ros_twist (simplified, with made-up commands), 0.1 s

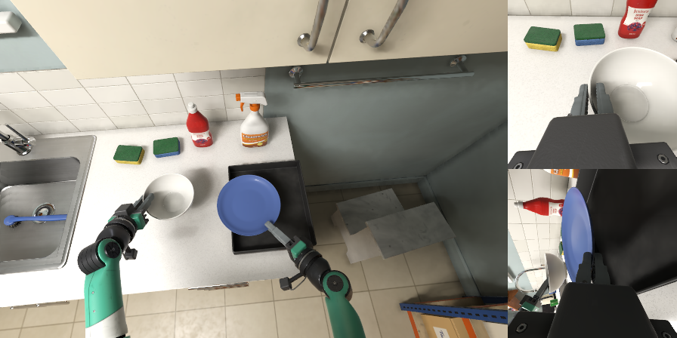R 437 -48 1001, 68 59 -43, -33 -28 -90, 3. L 515 322 1033, 77 0 -64, 10 -99 11, 11. Base. Head 0 63. Camera 263 0 1724, 45 0 -89, 0 -100 0

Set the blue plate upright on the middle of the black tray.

right_twist: {linear: {x: 0.000, y: 0.000, z: 0.000}, angular: {x: 0.00, y: 0.00, z: 0.00}}
right_gripper: {position: 0.000}
left_twist: {linear: {x: 0.000, y: 0.000, z: 0.000}, angular: {x: 0.00, y: 0.00, z: 0.00}}
left_gripper: {position: 0.000}
cmd_vel: {linear: {x: 0.036, y: -0.253}, angular: {z: 0.19}}
head: {pan: 0.00, tilt: 0.00}
